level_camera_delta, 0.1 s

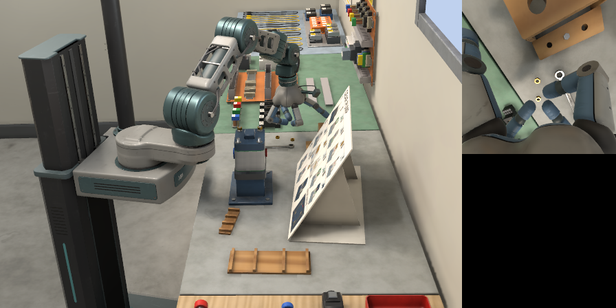R 160 862 1920, 8 100 3, -96 8 -27, 126, tips 0 -124 137, 21 0 124, 0 21 124, -21 0 124. Base. Camera 1713, -2 44 90, 100 5 0

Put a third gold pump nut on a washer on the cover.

R503525508500487498499t500498498i500500500m500500500r500500500 B500500500
